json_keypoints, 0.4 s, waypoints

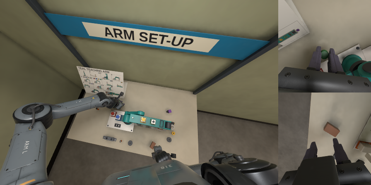R 31 -110 874, 0 0 -100, 100 0 0, 45. L 456 102 871, 16 -25 -95, -86 -51 -1, 21. Base. Camera 215 -11 1704, 36 -7 -93, -19 -98 0
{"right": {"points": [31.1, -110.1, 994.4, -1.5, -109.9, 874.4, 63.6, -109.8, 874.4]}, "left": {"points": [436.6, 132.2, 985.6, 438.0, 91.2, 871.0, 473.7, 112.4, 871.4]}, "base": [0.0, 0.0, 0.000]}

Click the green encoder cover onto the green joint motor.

{"right": {"points": [31.1, -110.6, 994.1, -1.6, -110.5, 874.2, 63.5, -110.4, 874.0]}, "left": {"points": [392.6, 79.9, 1106.3, 385.9, 44.4, 990.9, 415.4, 51.5, 991.0]}, "base": [0.1, 0.0, 0.000]}
